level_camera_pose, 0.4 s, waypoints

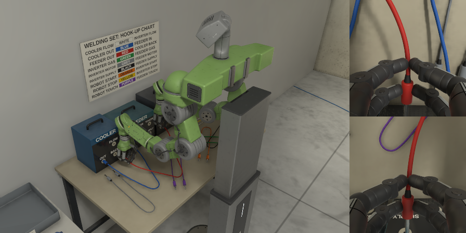R -70 1041 1560, 1 100 0, -67 1 -75, 0, tips 18 -7 147, 18 8 147, -18 12 146, -18 -13 145. L -256 1137 1346, 1 100 -1, -67 0 -74, 0, tips 19 8 147, 18 -7 147, -18 -13 145, -18 12 145. Base. Camera 1227, 0 53 85, 100 -1 0
R482760640501600500433501425000t500500500i500500500m500500500r500500500 L436784587501600499433500426000t500500500i500500500m500500500r500500500 B500500500

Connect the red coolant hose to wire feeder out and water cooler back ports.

R465766625500600500432500426000t500530481i500460471m500462475r500538476 L432791593500600500433500426000t500470481i500540471m500537476r500462476
